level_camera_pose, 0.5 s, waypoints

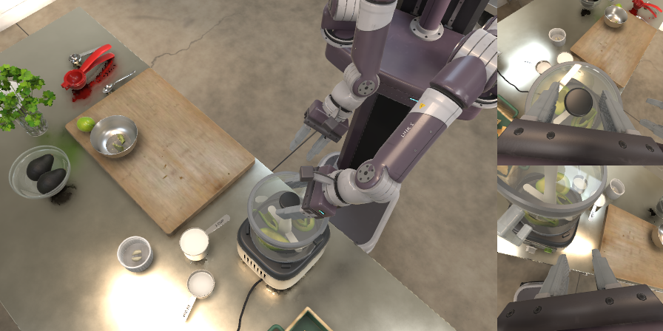R 127 927 562, -51 80 -32, -85 -41 34, 39. L 81 867 403, -65 73 19, 29 1 96, 66. Base. Camera 1189, 0 87 49, 100 1 0
R532732391449580468415459534039 L520717351435573519529501596066 B500500500

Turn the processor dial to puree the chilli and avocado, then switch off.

R540745388443580480434441454039 L530702357435573519529501596066
